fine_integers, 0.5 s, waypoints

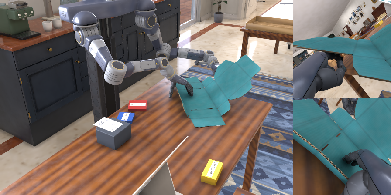R 418 145 775, 7 -3 -100, 49 87 1, 96, tips 15 -12 123, 21 106 124, 4 106 125, -12 107 122, -28 103 103. L 501 426 780, 56 -31 -77, -67 37 -64, 0, tips 33 -78 94, 28 -109 122, 5 -40 64, -10 -37 59, -22 -37 55. Base. Camera 1414 -1046 1596, -64 60 -48, 69 72 -3
41788,14533,77523,7732,29656,-130,9600,1488,-1169,12283,2068,10565,12420,410,10630,12474,-1242,10670,12167,-2784,10317,10290,50062,42560,78008,-13490,23009,-8348,0,3297,-7820,9437,2804,-10861,12209,543,-3978,6387,-992,-3732,5905,-2192,-3713,5483,0,0,0

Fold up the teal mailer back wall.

41514,13961,76054,7816,29863,-1136,8764,1439,-1244,12290,2071,10566,12449,515,9739,12866,-1239,10685,12163,-2803,10361,10237,48652,40976,80231,-13705,23539,-7673,0,3272,-7884,9420,2891,-11042,12118,545,-3965,6452,-1013,-3749,5987,-2132,-3732,5499,3,-8,-5
